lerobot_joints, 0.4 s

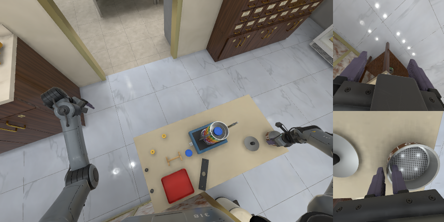R joints 50 67 -124 46 -21 27 -110, 257 -727 33, -1 0 -100, 39 -92 0, 19. L joints 20 13 10 87 26 -112 17, 508 431 231, 0 0 -100, 81 -58 0, 94. Torso joints 543. Base. Camera 216 -6 911, 36 -4 -93, -11 -99 0
{"right_j1.pos": 50.3, "right_j2.pos": 67.2, "right_j3.pos": -123.7, "right_j4.pos": 46.3, "right_j5.pos": -20.9, "right_j6.pos": 27.0, "right_j7.pos": -109.7, "right_grip.pos": 21, "left_j1.pos": 19.7, "left_j2.pos": 13.4, "left_j3.pos": 9.7, "left_j4.pos": 87.4, "left_j5.pos": 25.7, "left_j6.pos": -111.5, "left_j7.pos": 16.5, "left_grip.pos": 100, "t1.pos": 543.4, "forward.pos": 0.0, "left.pos": 0.0, "turn_left.pos": 0.0}

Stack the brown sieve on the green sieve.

{"right_j1.pos": 48.5, "right_j2.pos": 65.9, "right_j3.pos": -123.3, "right_j4.pos": 44.6, "right_j5.pos": -19.7, "right_j6.pos": 27.3, "right_j7.pos": -108.8, "right_grip.pos": 0, "left_j1.pos": 19.7, "left_j2.pos": 13.4, "left_j3.pos": 9.7, "left_j4.pos": 87.4, "left_j5.pos": 25.7, "left_j6.pos": -111.5, "left_j7.pos": 16.5, "left_grip.pos": 100, "t1.pos": 543.4, "forward.pos": 0.0, "left.pos": 0.0, "turn_left.pos": 0.0}
